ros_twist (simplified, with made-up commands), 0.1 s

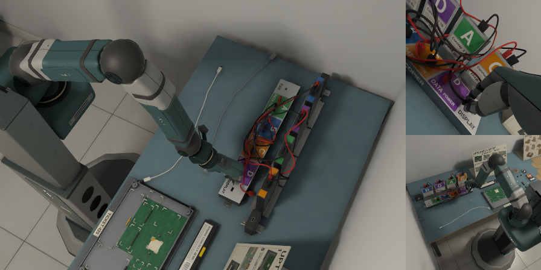R 154 -544 66, -1 -7 -100, 17 -98 7, 0, tips 13 37 125, 20 53 126, 6 45 63. Base. Camera -303 -807 1431, 36 28 -89, 49 -87 -7

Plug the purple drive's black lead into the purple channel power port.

twist: {linear: {x: -0.143, y: -0.009, z: 0.008}, angular: {x: 0.04, y: -0.13, z: -0.50}}
gripper: {position: 0.000}
thumb: {thumb_x: 0.000, thumb_y: 0.000, thumb_z: 0.000}
index: {index_x: 0.000, index_y: 0.000, index_z: 0.000}
middle: {middle_x: 0.000, middle_y: 0.000, middle_z: 0.000}
cmd_vel: {linear: {x: 0.000, y: 0.000}, angular: {z: 0.00}}
